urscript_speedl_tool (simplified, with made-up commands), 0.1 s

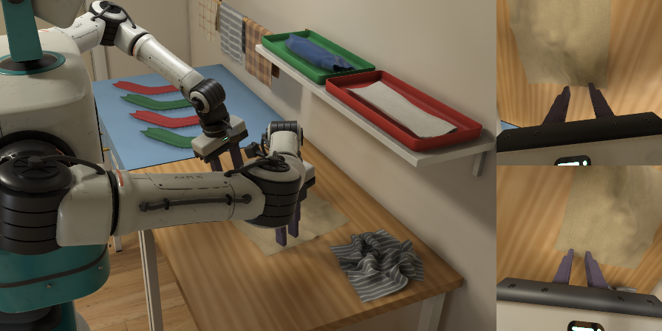R 88 742 987, 7 99 12, 73 -13 67, 26. L -36 732 1180, 20 97 14, -74 24 -62, 43. Base. Camera 1554, 0 50 87, 100 0 0

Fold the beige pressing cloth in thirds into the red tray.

right: speedl(in_tool([-0.005, 0.056, 0.008, 0.20, 0.04, 0.29]), a=5)
right: rq_move(188)
left: speedl(in_tool([0.017, -0.050, 0.023, -0.45, 0.09, 0.20]), a=5)
left: rq_move(169)
set_base([0.000, 0.000, 0.00])
